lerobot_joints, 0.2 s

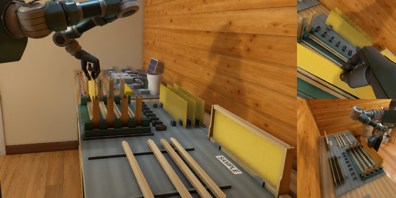R joints 110 39 -126 140 61 -101 154, 395 -167 1076, 7 -6 -100, 61 -79 9, 0, tips 16 37 124, 24 50 125, 7 50 125, -10 43 56, -22 42 51. Torso joints 824. Base. Camera -715 -898 1323, 90 36 -25, 38 -93 3
{"j1.pos": 109.6, "j2.pos": 38.9, "j3.pos": -125.8, "j4.pos": 140.0, "j5.pos": 61.2, "j6.pos": -100.8, "j7.pos": 153.6, "grip.pos": 0, "thumb_x.pos": 16.1, "thumb_y.pos": 36.7, "thumb_z.pos": 124.5, "index_x.pos": 24.2, "index_y.pos": 49.6, "index_z.pos": 125.4, "middle_x.pos": 6.5, "middle_y.pos": 50.0, "middle_z.pos": 124.6, "ring_x.pos": -10.3, "ring_y.pos": 42.9, "ring_z.pos": 56.2, "little_x.pos": -21.9, "little_y.pos": 41.7, "little_z.pos": 51.0, "t1.pos": 824.5, "forward.pos": 0.0, "left.pos": 0.0, "turn_left.pos": 0.0}

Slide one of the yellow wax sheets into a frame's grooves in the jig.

{"j1.pos": 106.7, "j2.pos": 38.4, "j3.pos": -127.4, "j4.pos": 139.4, "j5.pos": 57.9, "j6.pos": -100.5, "j7.pos": 155.2, "grip.pos": 0, "thumb_x.pos": 17.8, "thumb_y.pos": 48.5, "thumb_z.pos": 121.5, "index_x.pos": 23.2, "index_y.pos": 46.6, "index_z.pos": 124.4, "middle_x.pos": 5.9, "middle_y.pos": 45.4, "middle_z.pos": 122.2, "ring_x.pos": -10.7, "ring_y.pos": 42.5, "ring_z.pos": 55.8, "little_x.pos": -21.5, "little_y.pos": 41.7, "little_z.pos": 50.9, "t1.pos": 824.4, "forward.pos": 0.1, "left.pos": 0.1, "turn_left.pos": 0.0}
